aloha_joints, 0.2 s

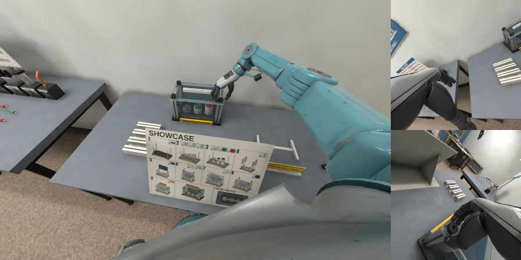R joints 82 37 -72 35 114 -83 -87, 586 -333 966, 0 1 -100, 17 99 1, 36, tips 15 21 124, 23 72 125, 6 72 125. L joints 67 70 -18 118 77 -105 34, 423 377 1213, 0 0 -100, -100 0 0, 96, tips 15 12 123, 21 -106 124, 4 -106 125. Torso joints 341. Base. Head -20 52. Camera 128 -25 1389, 58 -21 -79, -34 -94 0
[1.174, 1.219, -0.316, 2.065, 1.348, -1.837, 0.594, 1.00, 0.015, 0.012, 0.123, 0.021, -0.106, 0.124, 0.004, -0.106, 0.125, 1.428, 0.640, -1.265, 0.611, 1.987, -1.447, -1.521, 0.37, 0.015, 0.021, 0.124, 0.023, 0.072, 0.125, 0.006, 0.072, 0.125, 0.341, 0.000, 0.000, 0.000, -0.347, 0.906]

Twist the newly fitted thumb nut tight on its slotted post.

[1.173, 1.219, -0.315, 2.064, 1.349, -1.836, 0.594, 1.00, 0.015, 0.012, 0.123, 0.021, -0.106, 0.124, 0.004, -0.106, 0.125, 1.429, 0.641, -1.268, 0.614, 1.982, -1.444, -1.514, 0.37, 0.015, 0.022, 0.124, 0.023, 0.072, 0.125, 0.006, 0.072, 0.125, 0.341, 0.000, 0.000, 0.000, -0.346, 0.906]
